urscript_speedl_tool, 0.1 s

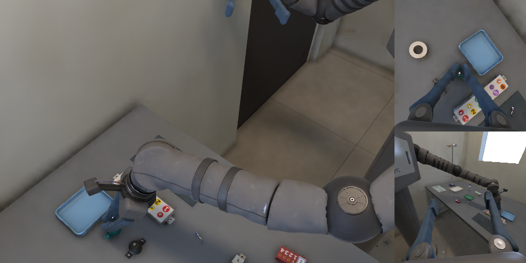R 139 515 785, 11 7 -99, -96 -23 -12, 124. L -202 795 391, -50 86 -4, -9 0 100, 4. Camera 831, 0 77 64, 100 1 0

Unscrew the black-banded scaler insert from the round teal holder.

speedl(in_tool([0.000, 0.000, 0.000, 0.00, 0.00, 0.00]), a=5) # right
rq_move(0) # right
speedl(in_tool([0.002, -0.013, 0.001, 0.26, 0.07, -0.45]), a=5) # left
rq_move(255) # left
